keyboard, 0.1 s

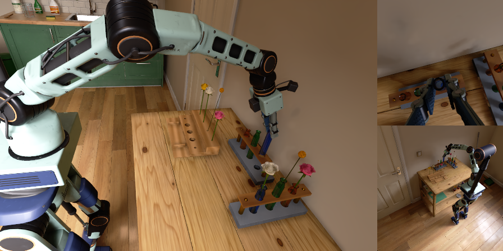R 337 424 598, 44 89 11, 25 0 -97, 21. Base. Camera 1491, 5 58 81, 100 -9 0

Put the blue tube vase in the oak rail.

> f3 x5
